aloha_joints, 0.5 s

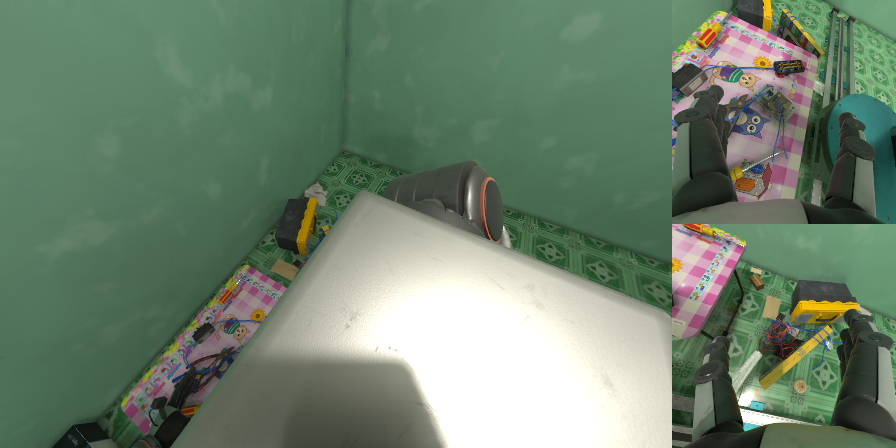R joints -39 4 26 115 52 -37 24, 307 -464 459, 78 5 -63, 29 -91 28, 126, tips 0 -75 145, 23 74 147, 0 74 147, -23 74 147. L joints -6 14 -14 97 66 -73 25, 403 106 440, 5 -82 -57, -95 -21 22, 126, tips 0 76 145, 23 -74 147, 0 -74 147, -23 -74 147. Torso joints 516. Base. Camera 87 -63 1237, 30 -51 -80, -86 -51 0
[-0.100, 0.238, -0.249, 1.690, 1.150, -1.278, 0.436, 1.00, 0.000, 0.076, 0.145, 0.023, -0.074, 0.147, 0.000, -0.074, 0.147, -0.023, -0.074, 0.147, -0.682, 0.067, 0.446, 2.001, 0.914, -0.641, 0.421, 1.00, 0.000, -0.075, 0.145, 0.023, 0.074, 0.147, 0.000, 0.074, 0.147, -0.023, 0.074, 0.147, 0.516, 0.000, 0.000, 0.000]

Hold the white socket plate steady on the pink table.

[-0.104, 0.243, -0.248, 1.717, 1.147, -1.286, 0.457, 1.00, 0.000, 0.076, 0.145, 0.023, -0.074, 0.147, 0.000, -0.074, 0.147, -0.023, -0.074, 0.147, -0.687, 0.063, 0.452, 2.025, 0.901, -0.655, 0.438, 1.00, 0.000, -0.075, 0.145, 0.023, 0.074, 0.147, 0.000, 0.074, 0.147, -0.023, 0.074, 0.147, 0.485, 0.000, 0.000, 0.000]
